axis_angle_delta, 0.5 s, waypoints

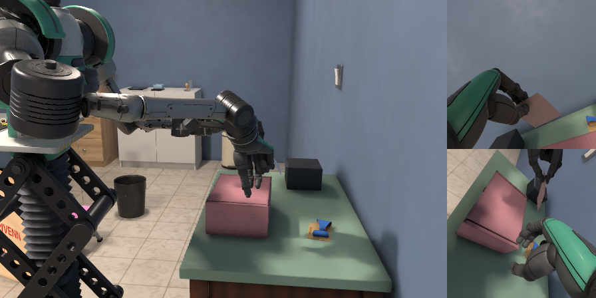R 505 -163 143, 13 -1 -99, 32 95 4, 36, tips 15 21 125, 23 73 125, 6 72 125, -10 41 66, -21 39 60. L 538 45 202, 79 -12 -61, -61 1 -79, 0, tips 15 -39 124, 24 -50 125, 6 -50 124, -10 -43 56, -22 -42 51. Base. Camera 441 -1029 450, 0 97 -25, 100 0 1

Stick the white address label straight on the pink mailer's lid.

right position: 0.0 0.0 0.0; gripper: 3.6; thumb: 0.0 0.1 0.0; index: 0.0 0.0 0.0; middle: 0.0 -0.1 0.0; ring: 0.0 0.0 -0.1; little: 0.0 -0.1 -0.1
left position: -3.7 -5.5 -1.6; rotation: -0.29 -0.95 -0.08 4.8; thumb: 0.0 -1.0 -0.3; index: -0.1 0.6 -0.3; middle: 0.0 0.5 -0.3; ring: 0.0 0.0 0.0; little: 0.0 0.0 0.0
base: 0.0 0.0 0.0
